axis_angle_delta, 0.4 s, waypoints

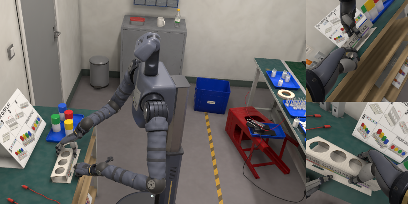R 500 -21 41, 7 20 -98, 97 -23 2, 80, tips 15 5 127, 21 101 126, 4 99 125, -12 99 122, -28 97 106. L 428 106 -13, 23 -22 -95, -69 65 -32, 0, tips 33 -78 95, 29 -112 120, 5 -40 64, -10 -38 59, -22 -37 54. Base. Camera 427 1483 1342, -22 -82 -53, -97 22 7

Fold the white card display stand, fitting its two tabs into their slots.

right position: -0.3 0.2 -0.3; rotation: 0.26 0.94 -0.21 0.6; gripper: 6.6; thumb: 0.1 1.8 0.0; index: -0.1 -1.7 0.3; middle: 0.1 -0.9 0.0; ring: 0.0 -0.4 0.0; little: -0.1 -0.2 0.1
left position: 0.0 0.2 -1.3; rotation: 0.77 0.64 0.02 3.6; thumb: 0.0 0.0 0.0; index: -0.1 1.6 0.5; middle: 0.0 0.0 0.1; ring: 0.0 0.0 0.0; little: 0.0 0.0 0.1
base: 0.0 0.0 0.0
